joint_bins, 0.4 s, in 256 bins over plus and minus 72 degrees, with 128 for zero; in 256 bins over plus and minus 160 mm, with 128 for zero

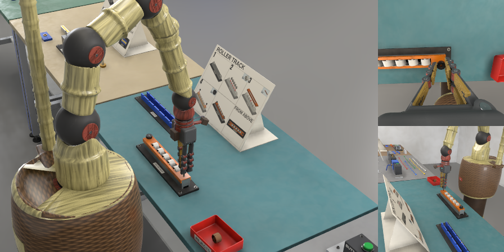R joints -20 12 46 105 -1 17 -166, 425 143 101, -1 -1 -100, 11 -99 1, 22. Torso joints 382. Camera -253 -1412 1372, 34 77 -55, 91 -41 0

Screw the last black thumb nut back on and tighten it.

128 129 129 127 128 127 128 25 128
